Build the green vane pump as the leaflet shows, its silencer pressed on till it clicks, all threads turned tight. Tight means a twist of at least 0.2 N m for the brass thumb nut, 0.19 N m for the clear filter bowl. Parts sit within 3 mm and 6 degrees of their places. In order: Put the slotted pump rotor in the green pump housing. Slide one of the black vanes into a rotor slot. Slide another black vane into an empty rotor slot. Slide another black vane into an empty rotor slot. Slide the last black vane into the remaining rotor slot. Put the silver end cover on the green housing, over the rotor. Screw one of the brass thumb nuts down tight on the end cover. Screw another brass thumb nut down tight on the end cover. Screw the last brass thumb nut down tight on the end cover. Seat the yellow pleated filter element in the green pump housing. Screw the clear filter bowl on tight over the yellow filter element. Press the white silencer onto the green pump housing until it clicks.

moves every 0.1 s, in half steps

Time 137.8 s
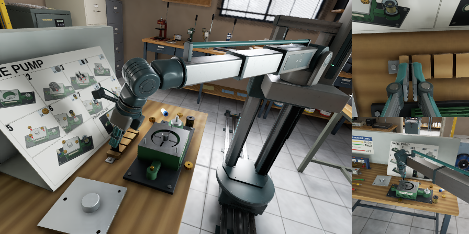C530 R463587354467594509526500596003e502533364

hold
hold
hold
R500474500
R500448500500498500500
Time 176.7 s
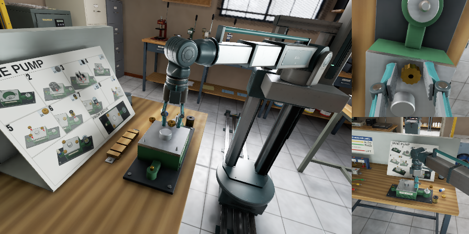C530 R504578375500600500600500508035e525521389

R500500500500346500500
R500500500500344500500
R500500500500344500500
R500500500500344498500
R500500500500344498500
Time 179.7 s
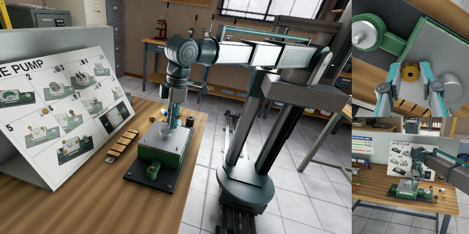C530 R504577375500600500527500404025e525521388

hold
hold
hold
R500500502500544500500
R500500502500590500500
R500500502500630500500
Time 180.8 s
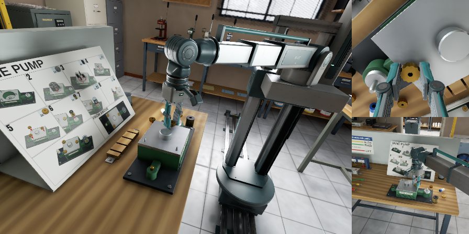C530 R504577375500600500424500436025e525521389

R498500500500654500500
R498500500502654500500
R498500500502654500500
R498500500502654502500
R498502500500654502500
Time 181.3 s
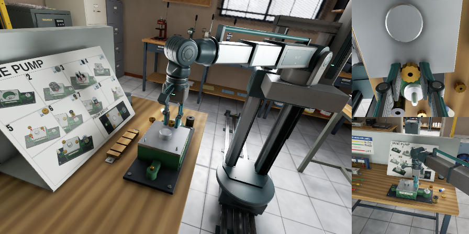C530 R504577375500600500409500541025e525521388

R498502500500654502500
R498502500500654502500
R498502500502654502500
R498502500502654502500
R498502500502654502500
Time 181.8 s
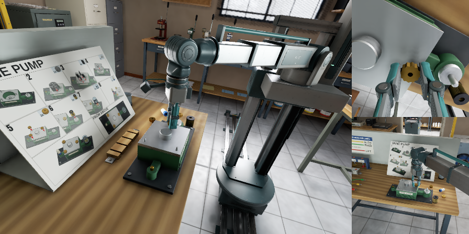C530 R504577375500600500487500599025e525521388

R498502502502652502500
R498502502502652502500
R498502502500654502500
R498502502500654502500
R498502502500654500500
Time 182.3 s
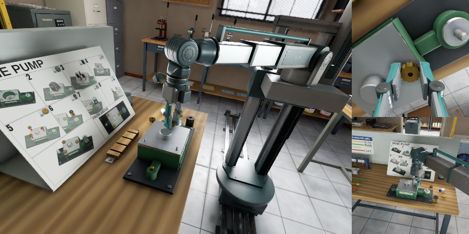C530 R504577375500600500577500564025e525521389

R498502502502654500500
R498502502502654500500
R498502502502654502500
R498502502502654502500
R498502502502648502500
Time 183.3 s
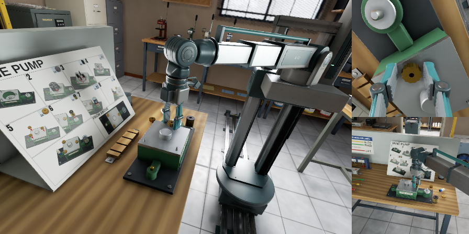C530 R504578375500600501571500430036e525521388

hold
hold
R500500500500492500500
R500500500500454500500
R500500500498408500500
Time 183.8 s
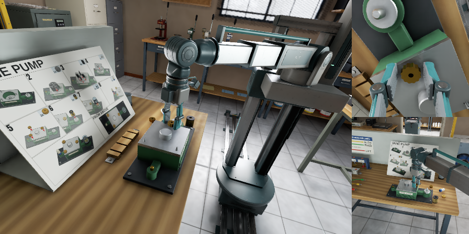C530 R504578375500600501578500438036e525521388

R500500500498372500500
R500500500500354500500
R500500500500348500500
R500500500500346500500
R500500500500346498500
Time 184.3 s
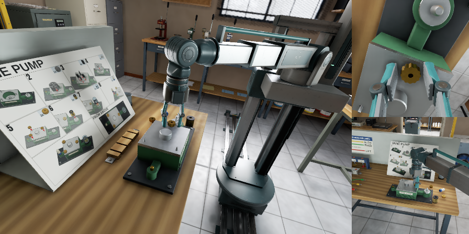C530 R504578375500600500596500528036e525521388

R500500500500346498500
R500500500500344498500
R500500500500344500500
R500500500500344500500
R500500500500344500500
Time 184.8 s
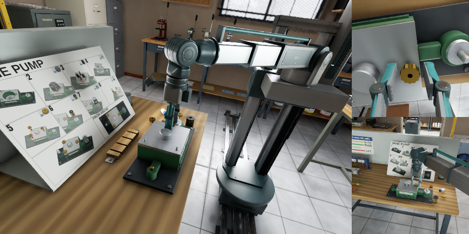C530 R504578375500600500535500594036e525521389

R500500500500344500500
R500500500500346498500
R500500500500346498500
R500500500500346498500
R500500500500344500500
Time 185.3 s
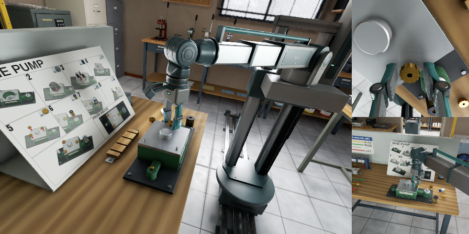C530 R504578375500600500431500572036e525521388

R500500500500344500500
R500500500500344500500
R500500500500344500500
R500500500500344500500
R500500500500346500500
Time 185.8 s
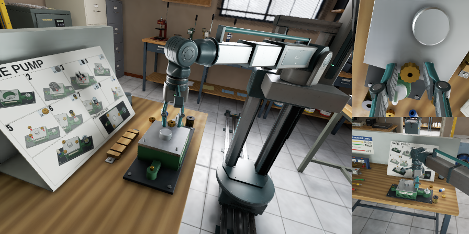C530 R504578375500600500403500477036e525521389

R500500500500346500500
R500500500500346500500
R500500500500344498500
R500500500500344498500
R500500500500344500500
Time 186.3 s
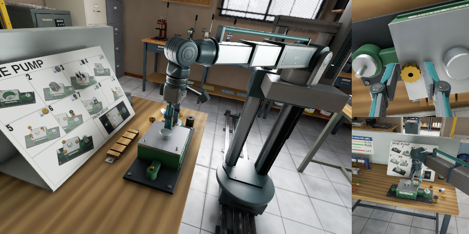C530 R504578375500600500459500409036e525521388

R500500500500352500500
R500500500500390500500
hold
hold
R500500500500492500464
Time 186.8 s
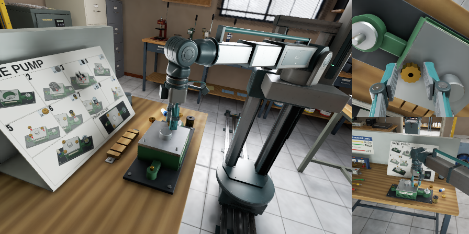C530 R504578375500600500526500404036e525521388

hold
hold
hold
hold
hold
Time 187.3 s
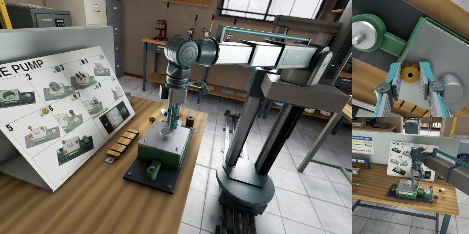C530 R504578375500600500527500404025e525521388

hold
hold
R500500502500544500500
R500500502500590500500
R500500502500628500500
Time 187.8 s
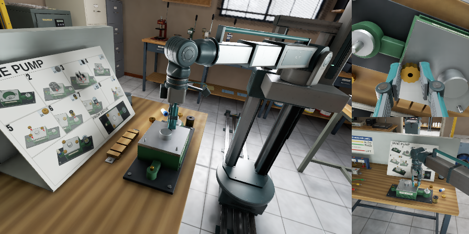C530 R504578375500600500502500400025e525521388

R500500502500646500500
R500500500500652502500
R500500500500654502500
R500500500500654502500
R498500500500654500500
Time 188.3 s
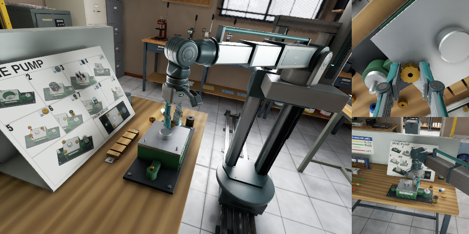C530 R504578375500600500417500444024e525521388

R498500500500654500500
R498500500500654500500
R498500500500652502500
R498500500500652502500
R498500500500652502500
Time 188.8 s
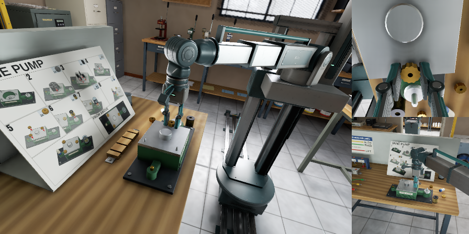C530 R504578375500600500405500531024e525521389

R498500500502654502500
R498500500502654502500
R498500500502654502500
R498500500500654502500
R498500500500654502500
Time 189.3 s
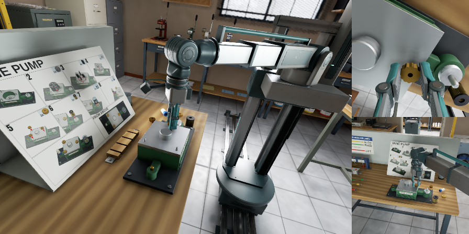C530 R504578375500600500476500597024e525521388

R498500502500654500500
R498500502500654500500
R498500502500654500500
R498500502500654500500
R498500502502654500500
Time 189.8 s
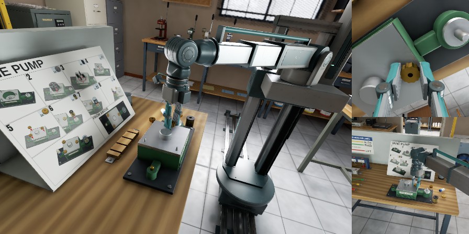C530 R504578375500600500570500571024e525521389

R498500502502654500500
R498500502502652502500
R498500502502652502500
R498500502500654502500
R498500502500648502500
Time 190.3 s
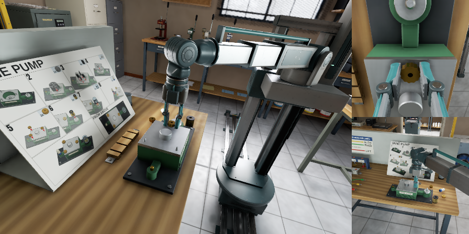C530 R504578375500600500595500468024e525521388

R498500502500616502500
R498500502502578500511
R498500502502542500500
hold
hold
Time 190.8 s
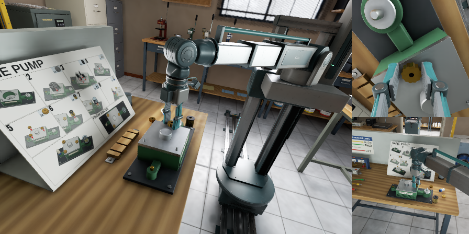C530 R504578375500600500572500430035e525522388

hold
hold
R502500500500492500500
R502500500500454500500
R502500500500408500500
R500500500500370500500
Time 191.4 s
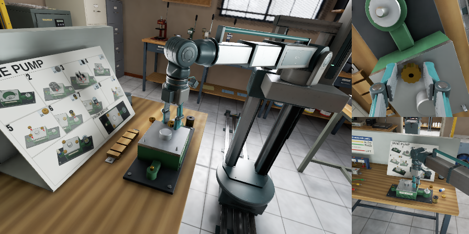C530 R504578375500600501578500438036e525522388

R500500500500352500500
R500500500500346500500
R500500500500344498500
R500500500500344498500
R500500500500344498500
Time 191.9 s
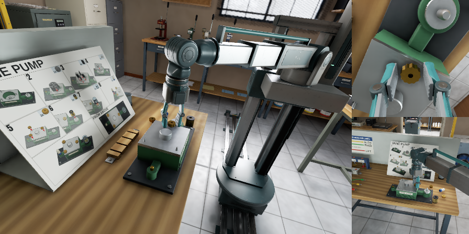C530 R504578375500600501592500539036e525522388

R500500500500344498500
R500500500500342498500
R500500500500342498500
R500500500500342500500
R500498500500344500500
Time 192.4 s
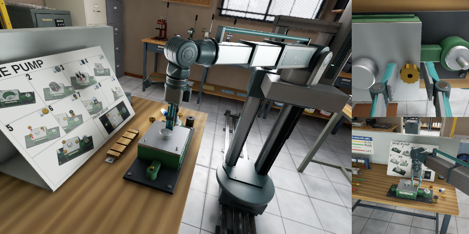C530 R504578375500600501513499599036e525522388

R500498500500344500500
R500498500500344498500
R500500500500342498500
R500500500500342498500
R500500500500342500500
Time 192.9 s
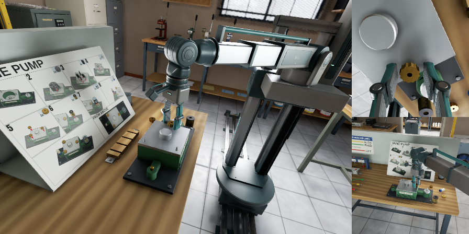C530 R504578375500600500428500569036e525521388

R500500500500344500500
R500500500500344500500
R500500500500344498500
R500500500500342498500
R500500500500342498500
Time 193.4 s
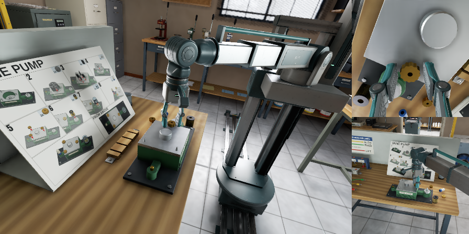C530 R504578375500600500407500463036e525521388

R500500500500342500500
R500500500500344500500
R500500500500344500500
R500500500500344500500
R500500500500350500500
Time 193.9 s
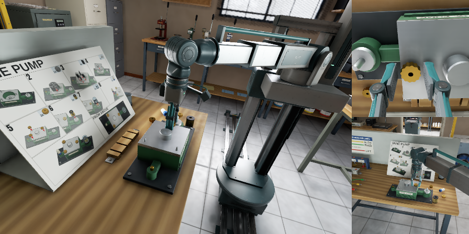C530 R504578375500600500485500401036e525521388

R500500500500388500500
hold
hold
R500500500500490500464
hold
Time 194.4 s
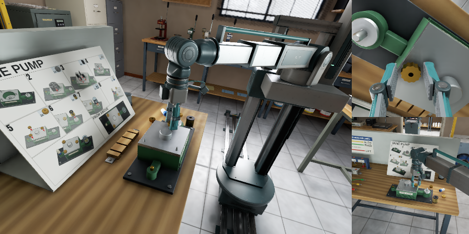C530 R504578375499600500533501405036e525521388

hold
hold
hold
hold
hold
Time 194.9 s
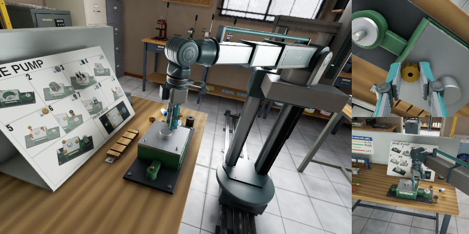C530 R504578375499600500534500406024e525521388

hold
R500500502500546500500
R500500502500592500500
R500500502500632500500
R500500502500648500500
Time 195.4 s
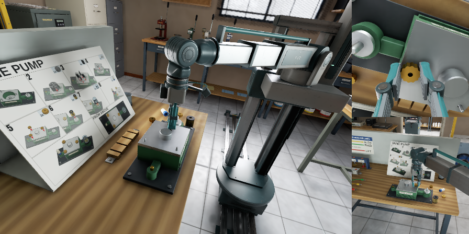C530 R504578375500600500500500400024e525521388

R500500502500654500500
R500500500500656500500
R500500500500658500500
R500500500500658500500
R498500500500656502500
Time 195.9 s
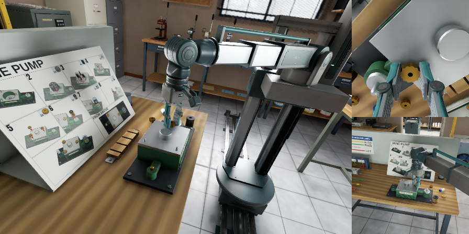C530 R504578375500600500414500448024e525521388

R498500500500656502500
R498500500500656502500
R498500500500656502500
R498500500500656502500
R498500500500654502500
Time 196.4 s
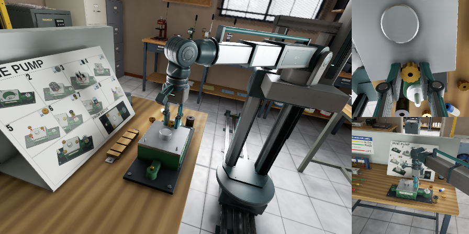C530 R504578375500600500412500547024e525521389

R498500500502654500500
R498500500502656500500
R498500500502656502500
R498500500502656502500
R498500502500656502500
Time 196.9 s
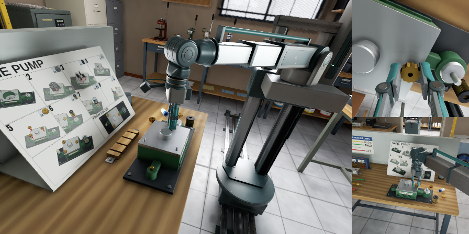C530 R504578375500600500494500600024e525521388

R498500502500656502500
R498500502500656502500
R498500502500656502500
R498500502502654502500
R498500502502654502500
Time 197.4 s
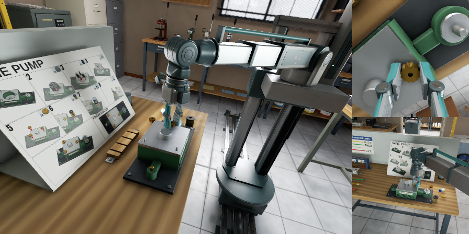C530 R504578375500600500577500564024e525522389

R498500502502656502500
R498500502500656502500
R498500502500656502500
R498500502500650502500
R498500502500618502500
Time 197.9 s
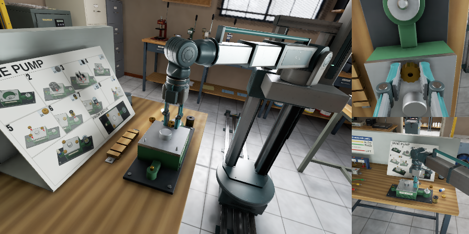C530 R504578375500600500595500468024e525522388

R498500502502580500511
hold
R500500502502518500500
hold
R502500500500494502500
